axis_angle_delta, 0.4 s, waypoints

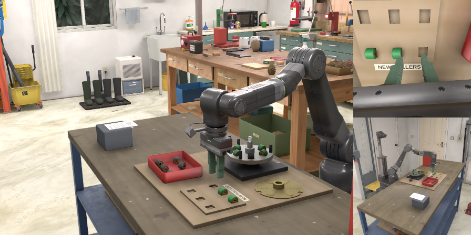R 656 154 1160, 0 0 -100, 15 -99 0, 33. Base. Camera 1196 1336 1705, -32 -91 -27, -94 34 -3

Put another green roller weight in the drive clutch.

position: -0.6 3.5 -0.1; rotation: 0.01 0.05 -1.00 4.2
base: 0.0 0.0 0.0
